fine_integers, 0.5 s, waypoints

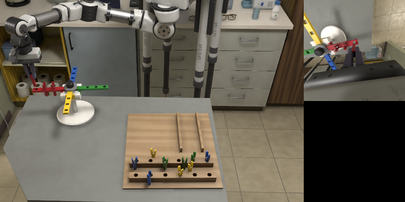R 753 -372 230, -1 1 -100, 51 -86 -1, 8. Base. Camera 1532 569 1030, -69 -34 -64, -44 90 0
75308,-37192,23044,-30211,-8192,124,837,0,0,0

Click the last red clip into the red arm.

75293,-37202,22017,-30173,-8325,126,553,-12,10,0
